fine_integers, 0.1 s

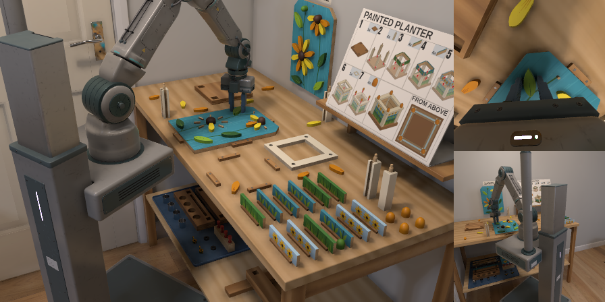R 570 -80 27, 1 0 -100, 27 -96 0, 32. Base. Camera -777 -992 739, 72 51 -48, 58 -82 -1
57043,-7990,2706,31109,4252,109,3159,0,0,0

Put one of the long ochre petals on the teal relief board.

57052,-7988,3196,31113,4290,73,3959,1,1,3
